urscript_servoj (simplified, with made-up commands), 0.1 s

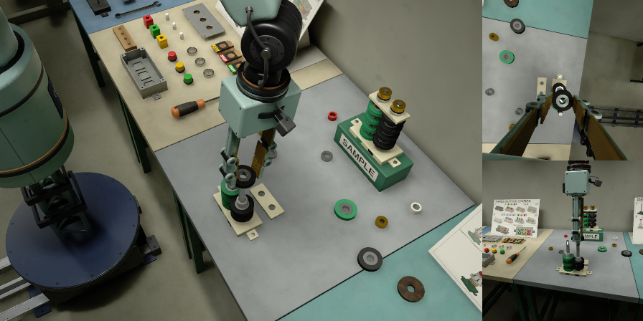R joints 51 39 113 -10 34 -132, 431 -548 201, -13 0 -99, -99 0 13, 54. Torso joints 227. Camera 159 -1014 970, 29 52 -81, 87 -49 0
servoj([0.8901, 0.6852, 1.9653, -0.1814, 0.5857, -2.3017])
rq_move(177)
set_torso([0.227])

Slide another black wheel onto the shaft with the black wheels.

servoj([0.8910, 0.7019, 1.9655, -0.1873, 0.5688, -2.2959])
rq_move(189)
